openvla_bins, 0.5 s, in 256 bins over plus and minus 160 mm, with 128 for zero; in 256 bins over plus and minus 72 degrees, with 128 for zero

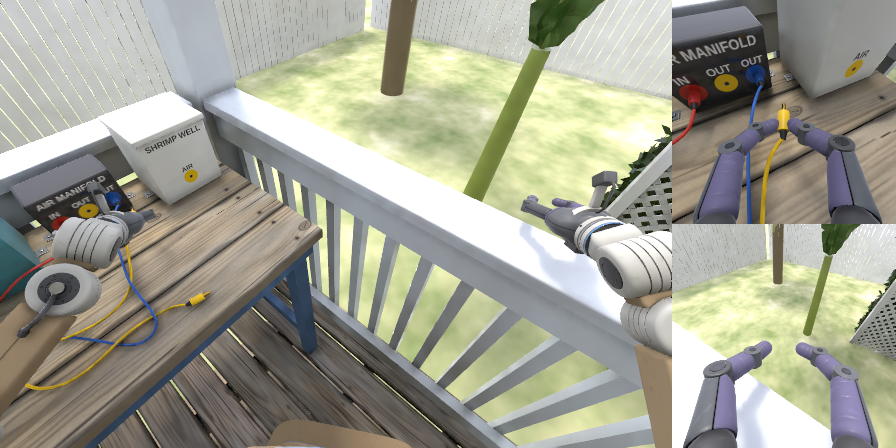R 398 -42 564, 16 -38 91, 99 12 -12, 27, tips 0 -22 146, 0 22 147. L -453 -13 661, -36 -18 92, 90 -33 29, 7, tips 0 11 144, 0 -12 146. Base. Head 10 48. Camera 1379, 0 -67 -75

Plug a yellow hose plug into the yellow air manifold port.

128 128 128 128 128 128 55 128 128 128 128 128 128 66 131 142 128 105 102 0 128 128 128 128 128 128 128 128 128 128 128
